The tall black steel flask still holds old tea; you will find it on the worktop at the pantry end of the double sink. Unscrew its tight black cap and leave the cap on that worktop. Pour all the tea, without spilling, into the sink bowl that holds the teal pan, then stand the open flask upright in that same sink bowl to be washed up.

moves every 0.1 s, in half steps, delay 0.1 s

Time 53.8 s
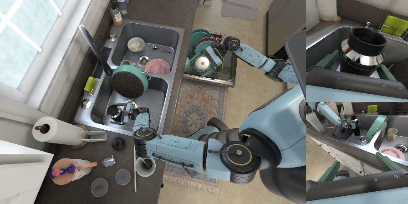C571 R555701367424553463456500590110e663691355 L430742313407535515516500599106e487662262

L522476497
L534458496
L542442494500500498500
L542424494499500494500
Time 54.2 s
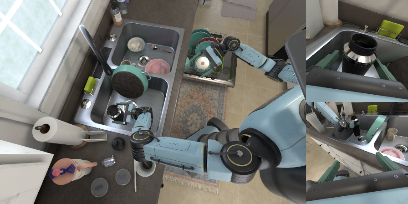C571 R555701367424553463456500590110e663691355 L437733312408535515516500599106e484656257

L538412495497500488504
L535404493496500484500
L535404493497500480500e482434451
L544410493495500472500
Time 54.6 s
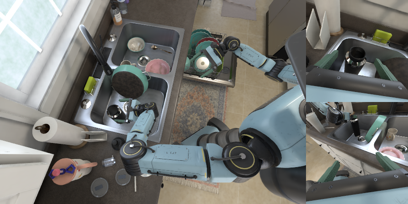C571 R555701367424553463456500590110e663691355 L445713311412546514516500599110e478642246

L550414494494498468500
L550428494494498468500
L546444493495500472500
L536460495497500478500
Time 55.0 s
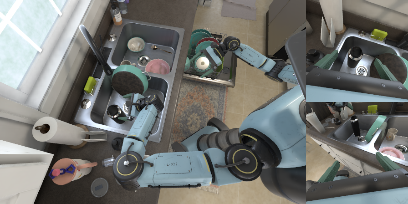C571 R555701367424553463456500590110e663691355 L456697309424564512516501599110e478633236

L526470496498500484500
L514484499498500490500
L504494501
hold
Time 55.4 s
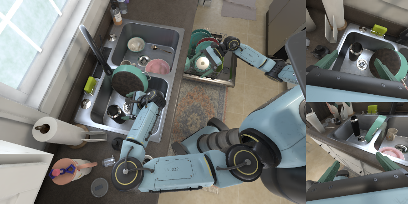C571 R555701367424553463456500590110e663691355 L460692309430570511516501599110e478631235

hold
hold
hold
hold
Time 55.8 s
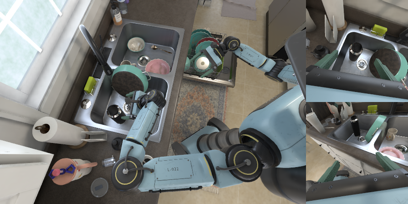C571 R555701367424553463456500590110e663691355 L460692309430570511516501599110e478631235

hold
hold
hold
hold
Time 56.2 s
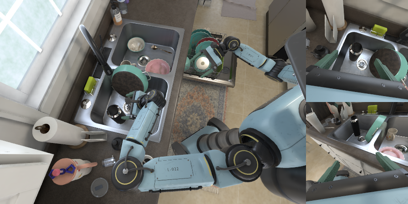C571 R555701367424553463456500590110e663691355 L460693309430570511516501599110e478631235

hold
hold
hold
hold
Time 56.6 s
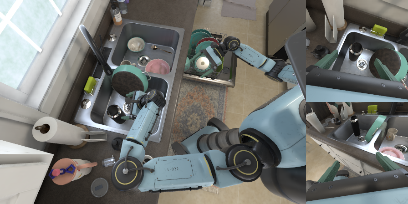C571 R555701367424553463456500590110e663691355 L460693309430570511516501599110e478631235

hold
hold
hold
hold
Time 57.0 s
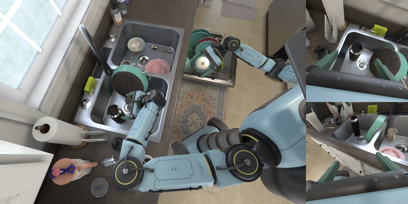C571 R555701367424553463456500590110e663691355 L460693309430570511516501599110e478631235

done
